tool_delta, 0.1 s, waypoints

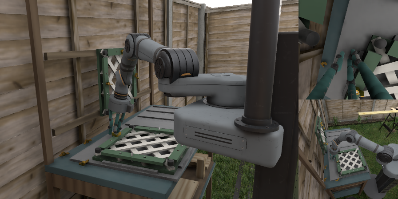R -184 445 1201, -22 97 15, 78 8 62, 27. Base. Camera 476, 0 22 98, 100 1 0

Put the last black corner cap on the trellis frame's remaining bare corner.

R500500488500499500493 B500500500
